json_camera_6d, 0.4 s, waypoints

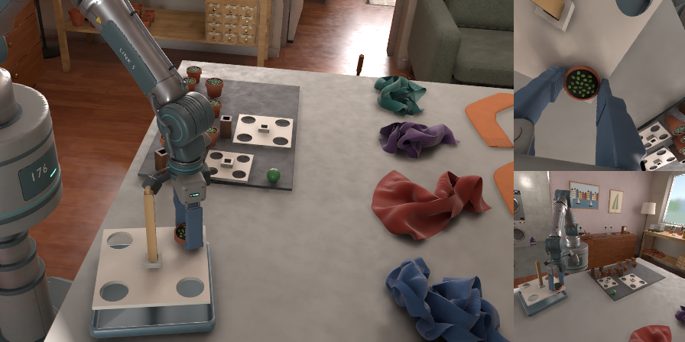R -143 103 1135, -9 78 62, -37 -61 71, 54. Base. Camera 1679, 5 -82 -57
{"arm": {"position": [-0.143, 0.103, 1.135], "rotation": [-0.927, 0.166, -0.337, -0.365, -0.607, 0.706], "gripper": 0.054}, "base": [0.000, 0.000, 0.000]}

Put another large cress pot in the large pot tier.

{"arm": {"position": [-0.144, 0.097, 1.133], "rotation": [-0.927, 0.166, -0.336, -0.365, -0.607, 0.706], "gripper": 0.066}, "base": [0.000, 0.000, 0.000]}
